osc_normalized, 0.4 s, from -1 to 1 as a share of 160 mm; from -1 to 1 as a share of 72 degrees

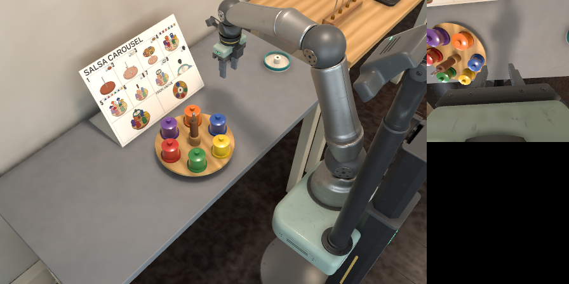R 512 -29 231, 0 0 -100, 2 -100 0, 46. Base. Camera -180 816 1203, 42 -47 -78, -74 -67 0

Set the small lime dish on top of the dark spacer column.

[0.064, -0.540, -0.230, 0.000, -0.001, -0.135, 0.16, 0.000, 0.000, 0.000]
